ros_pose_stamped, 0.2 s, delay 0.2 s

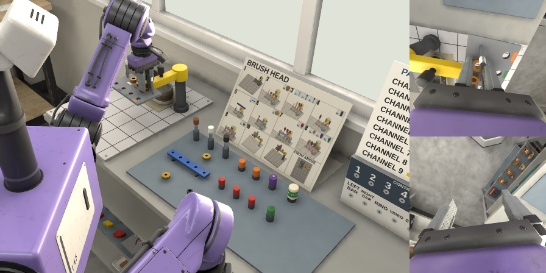R 380 -190 333, 0 0 -100, 0 100 0, 94. L 157 713 208, 1 0 -100, -71 -70 -1, 23. Base. Camera 398 -591 1001, -3 79 -61, 100 3 0
right_pose: {position: {x: 0.3802, y: -0.1903, z: 0.3327}, orientation: {x: -0.001, y: 1.000, z: 0.001, w: 0.000}}
right_gripper: {position: 0.0940}
left_pose: {position: {x: 0.1575, y: 0.7128, z: 0.2079}, orientation: {x: -0.923, y: 0.384, z: -0.006, w: 0.001}}
left_gripper: {position: 0.0228}
base: {forward: 0.0000, left: 0.0000, turn_left: 0.000}

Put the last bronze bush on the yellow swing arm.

right_pose: {position: {x: 0.3798, y: -0.1882, z: 0.3332}, orientation: {x: -0.001, y: 1.000, z: 0.000, w: 0.000}}
left_pose: {position: {x: 0.1602, y: 0.7193, z: 0.2037}, orientation: {x: -0.924, y: 0.384, z: -0.002, w: 0.001}}
left_gripper: {position: 0.0003}
